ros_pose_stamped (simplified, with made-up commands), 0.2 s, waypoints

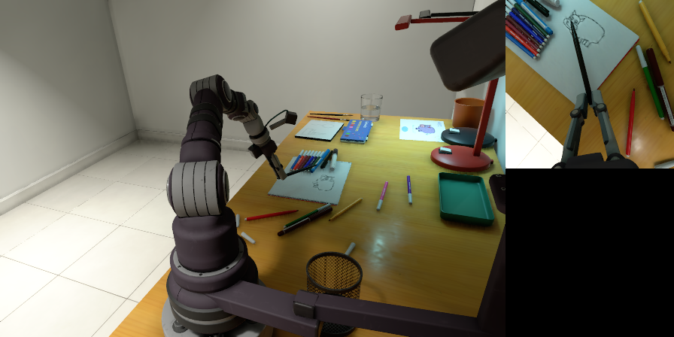R 399 39 74, 33 -25 -91, -59 -81 1, 7. Camera -326 -233 471, 81 38 -44, 40 -92 -7
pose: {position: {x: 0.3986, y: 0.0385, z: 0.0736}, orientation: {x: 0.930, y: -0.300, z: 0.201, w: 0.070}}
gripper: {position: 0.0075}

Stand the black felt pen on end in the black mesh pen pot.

pose: {position: {x: 0.3769, y: 0.0198, z: 0.1003}, orientation: {x: 0.944, y: -0.276, z: 0.158, w: 0.090}}
gripper: {position: 0.0068}
